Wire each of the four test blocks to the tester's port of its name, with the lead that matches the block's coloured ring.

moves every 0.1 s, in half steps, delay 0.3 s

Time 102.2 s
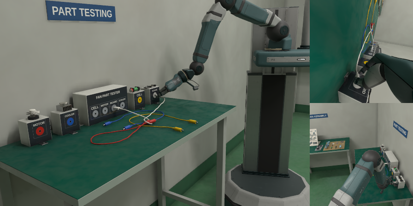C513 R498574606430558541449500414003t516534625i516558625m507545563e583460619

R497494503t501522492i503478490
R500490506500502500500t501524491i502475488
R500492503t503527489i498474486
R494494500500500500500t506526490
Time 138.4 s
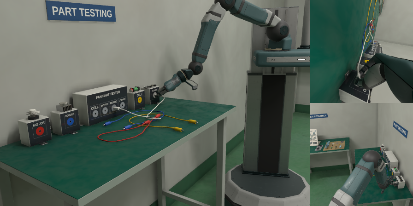C513 R497574608431559542449501414003t515534624i516558625m507544574e583459619

Rt506540477m500500497
Rm500500497
Rm500500497
hold
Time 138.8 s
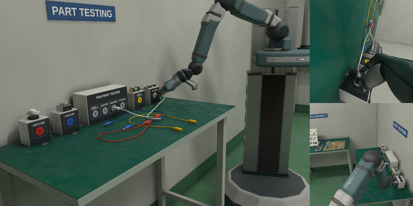C513 R497574608431559542448501414000t515536623i516557625m507544570e583459619

Rm500500497
hold
R500498500
R497496503m500500497
R496496504500502500500
R493498504
R490500507
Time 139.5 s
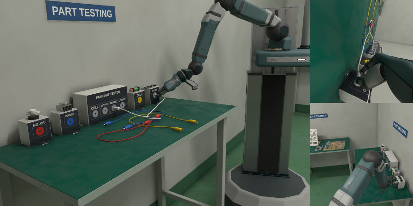C513 R497573608431559542448501414000t516536623i516557625m507544566e583459619

R489500509
R487500510500502500500
R486500511
hold
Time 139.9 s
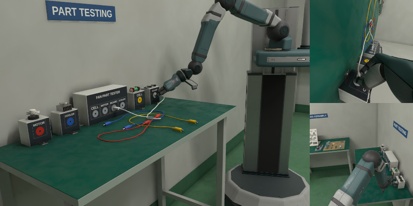C513 R497573608431559542448501415000t517536623i516558625m507544563e583459620

R485500510
hold
hold
hold
R485500510
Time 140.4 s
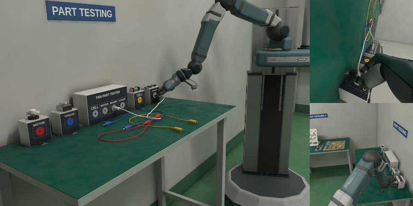C513 R497573609432560543448502415000t518537623i516558625m507544563e583459620

R485498510
hold
hold
R490500507
R496500504
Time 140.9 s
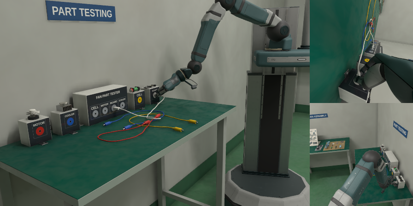C513 R496573609432560543448502415000t519537623i516559625m507544563e583459620

R499500501
R503500497499500501500
R504500499
hold
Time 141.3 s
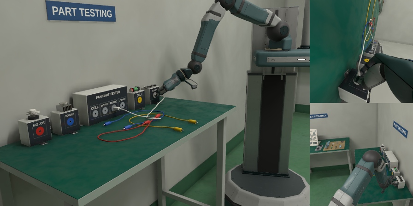C513 R497573609432560543448501415000t518537623i516559625m507544563e583459620

R503500500
R501500499503498500500
hold
R503500500500500500500
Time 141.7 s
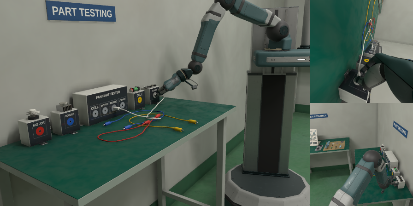C513 R497573609432559542448500415000t517537623i516559626m507544563e583459620

hold
Rt503529486i507466482m500501500
R500500500t501511496i502488496m500501500
Rt500499500i500501500m500499500
R500500500t500497500i500503500m500499500
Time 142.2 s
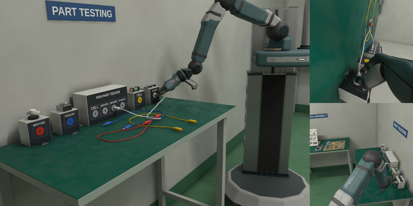C513 R497573608431559542448501414000t517537623i516559626m507544563e583459620

Rt500496500i499505500
R499500501t499491500i499508499m500501504
Rt499491501m500500504
Rt499494501i500503500m499500508
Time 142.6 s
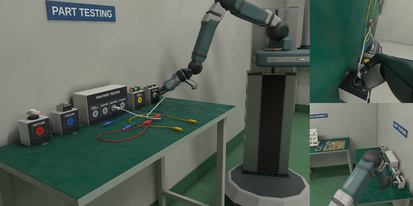C513 R497573608431559542448501414005t517533623i516562626m507544563e583459620

Rt499498501
hold
Rm500500502
R501496501m500500502
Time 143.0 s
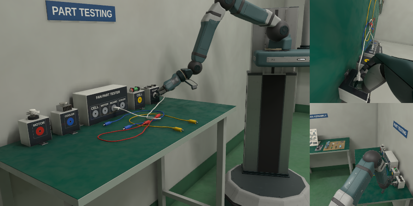C513 R497573609431559542448501415016t516525624i515568625m506544570e583459620

R506484500m500500502
R513468496m500500502
R522450486500498500500
R532440481500496500500m500500501
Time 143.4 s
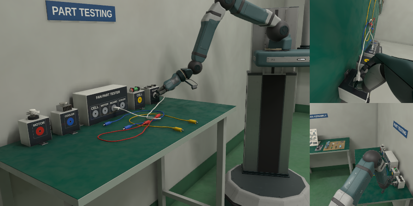C513 R497572609431559542448501415015t515526624i515568626m506543573e584458620

R539446477500494500500
R541460473500494500500
R532478476500494500500
R525492480500496500500
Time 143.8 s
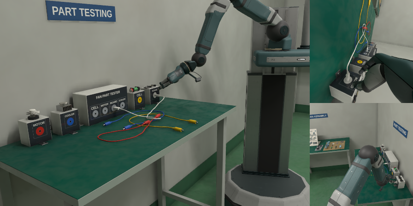C513 R504560605430559540451501413015t515526624i515568626m506543574e591447619

R514498489
hold
R500500500500500500500
hold
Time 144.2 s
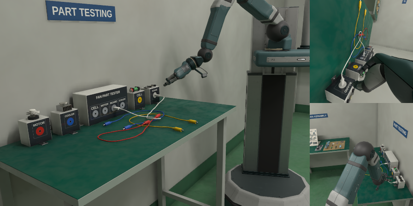C513 R510557601429559538454501411015t515526624i515568626m506543574e594443617

hold
Rt500496501i500505501
Rt499485502i499518502
Rt500472501i500529500
Rt500468498i500531497
Rt501475496i501522496
hold
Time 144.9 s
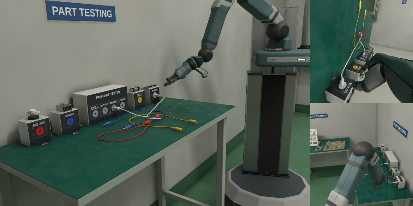C513 R510557600429559538454501411029t515518626i515579628m506543574e594443617

Rt500494498
hold
R501498501t500510502i500494502
R511486503489506500500t500516501i500488502
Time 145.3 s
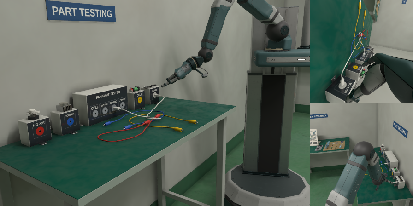C513 R510557600429559538454501411071t516489623i515606624m506543574e594443617

R526472505475512503500t500517498
R543456511462520505500t500512493i500488497
R552446515452522506500t500511486i500490492
R551446517451522508500t501510485i500488485
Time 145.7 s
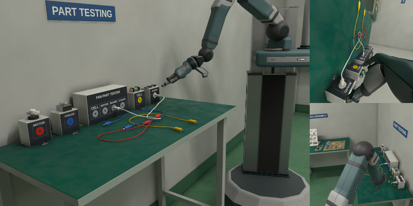C513 R511555601430561536451495413056t516499624i515597626m506543574e596440618

R545452517455520506500t501512489i501489485
R535462512465514505500t501511494i501490489
R526474508475510503500t500507498i500494497
R513488504487506502500t500504498i501495497m500500499
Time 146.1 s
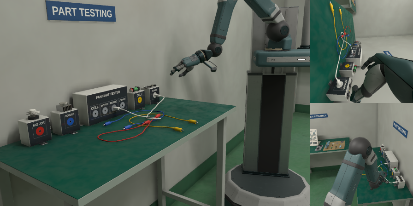C513 R522544603432569524439465429033t516514610i516581615m506543574e604432621

R501496501496502501500t500501500i501496500m500500501
hold
Ri500498501m500500501
Rt500503499i500494499m500500499
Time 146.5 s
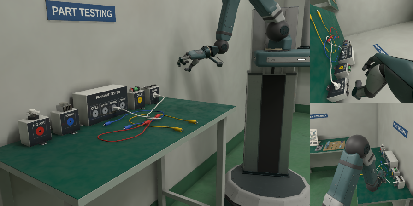C513 R527540604431571517436453440020t517523606i517572607m506543574e607430622

Rt500501500i500499500m500500499 B502500507
B505500519
B508500533
R503500497t500499500 B510500546
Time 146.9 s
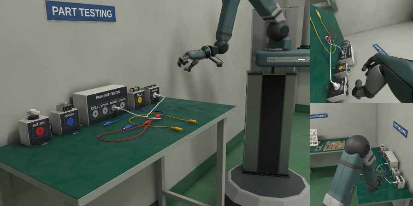C513 R527540604431571517436453439017t517524606i517568607m506543574e606430622

R501500499 B513501557
B515501565
R500500497 B517501569
R501500499500500500500 B517501573
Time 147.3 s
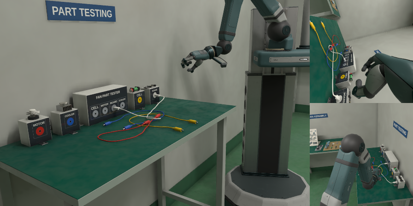C513 R532540586430571509443453433018t517524606i517570608m506543574e610430611

B517501575
B517501572
B516501567
B514501560
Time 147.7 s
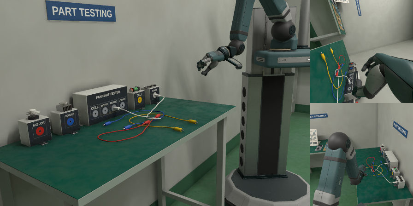C513 R548540552430571494459453422018t517524606i517570608m506543574e618430593

B512501551
B510501539
R500500500 B506500526
R499500501 B503500511
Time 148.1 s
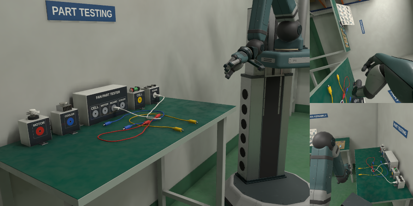C513 R568540525432571480475453415018t517524606i517570608m506543574e629430580

R497500503 B504500499
B511500488
B522500477
R500500497 B532499467
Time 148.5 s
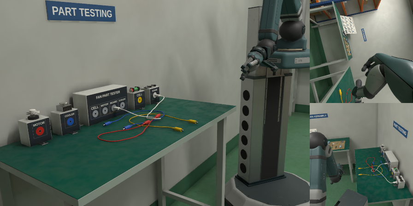C513 R576540517434571476481453414018t517524606i517570608m506543574e632430576

B541499458
B549498452
B556497445
R499502499 B561497440
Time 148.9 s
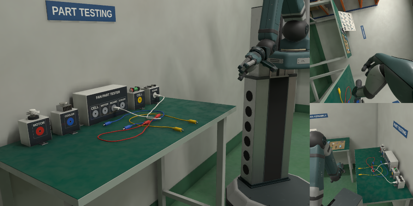C513 R570540514432571481474453416018t517524606i517570608m506543574e631430567

R499502501500500500500 B564497438
R499500501 B566496435
B567496433
B565496436
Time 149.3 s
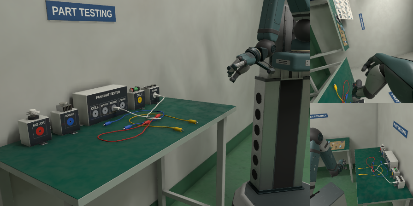C513 R558540507430571493460453422018t517524606i517570608m506543574e626430548

B562496440
B558497444
B552497451
R500500500 B544498457
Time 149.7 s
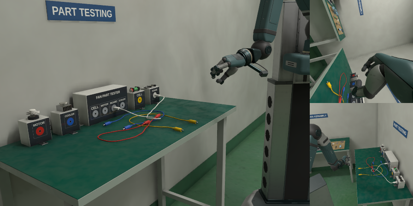C513 R543540502430571508445453431018t517524606i517570608m506543574e618430529

B535498466
B526499476
R501500501 B516499486
R501500499 B506499494
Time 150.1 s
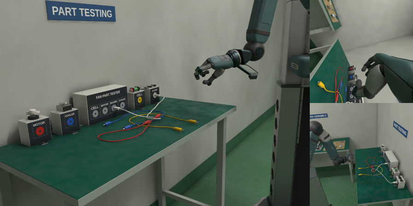C513 R531540500432571518435453440018t517524606i517570608m506543574e610430517

B500499490
B499499477
R499500501 B500499461
B500499449
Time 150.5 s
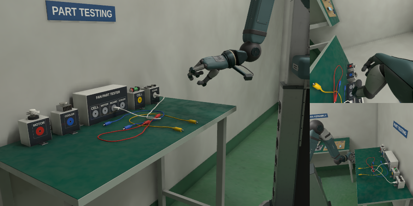C513 R528540500432571520433453442018t517524606i517570608m506543574e608430515

B500499440
R501498501 B500499433
R501500501 B500499429
B500499428
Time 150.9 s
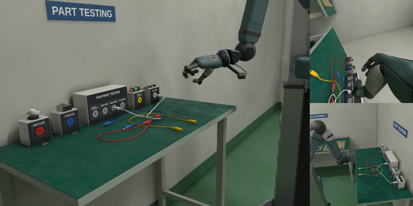C513 R524540517435571529427453451018t517524606i517570608m506543574e605430523

B499499431
B499499437
B499499445
B500499457
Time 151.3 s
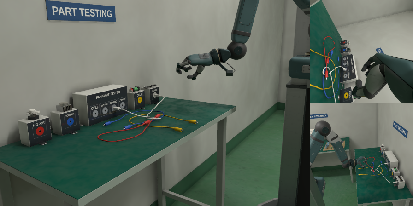C513 R523540548443571542418453468018t517524606i517570608m506543574e603430536

B500499471
R499498499 B500499485
R500498497
hold
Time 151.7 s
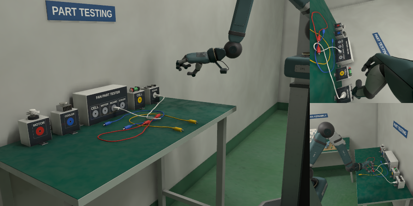C513 R526540570450571550414453481018t517524606i517570608m506543574e603430544

hold
hold
R500514480501494493500 B500500500
R501530459503488486500
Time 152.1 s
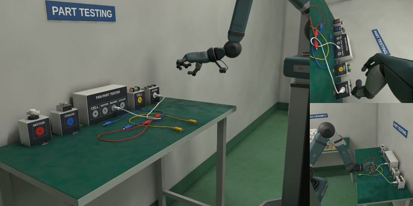C513 R526540572451571551414453482018t517524606i517570608m506543574e603430545

R501546434505482477500
R499556415507476473500
R496558404510470473500
R496556398511468474500
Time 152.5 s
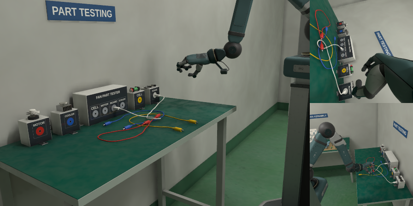C513 R527544566453573549412459477018t517524606i517570608m506543574e601431542

R498558400512468473500
R501560405511470472500
R503564417510472470500
R505562429508476472500
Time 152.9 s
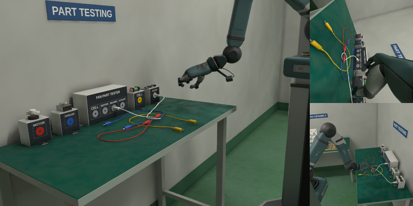C513 R527557545458578546413480455018t517524606i517570608m506543574e595435534

R505550443504482476500
R504536459503488483500
R503520475501492490500
R503510486500496494500
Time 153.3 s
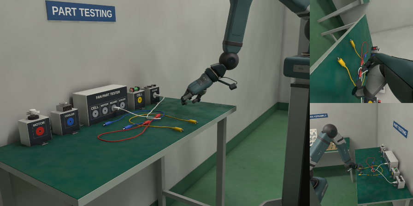C513 R528571529467583545422502437018t517524606i517570608m506543574e590440526

hold
hold
R499500499500500500500
hold
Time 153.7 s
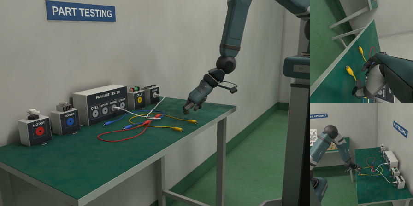C513 R528575525470584545425509434018t517524606i517570608m506543574e589442524

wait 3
R497522500503496503500t501504500i500496500
R496542499506494506500t501506498i501494498m500500499
R496544499t500504500i500497500m500500501
R497534500501498501500t500507498i501493497m500500499
